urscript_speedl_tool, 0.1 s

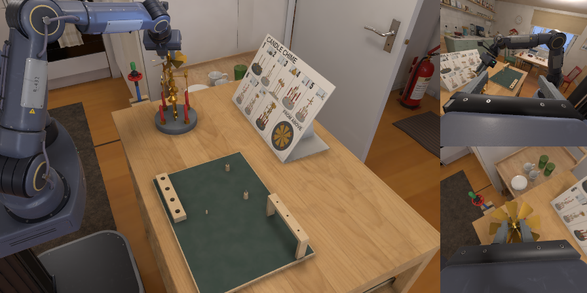R -183 542 1077, 1 82 58, 100 1 -2, 25. L -492 368 1121, 72 9 -69, -68 -12 -72, 110. Base. Camera 827, -1 66 75, 100 1 0

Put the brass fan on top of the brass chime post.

speedl(in_tool([0.000, 0.000, -0.057, 0.00, 0.00, 0.00]), a=5) # right
rq_move(196) # right
speedl(in_tool([0.000, 0.000, 0.000, 0.00, 0.00, 0.00]), a=5) # left
rq_move(0) # left
set_base([0.000, 0.000, 0.00])
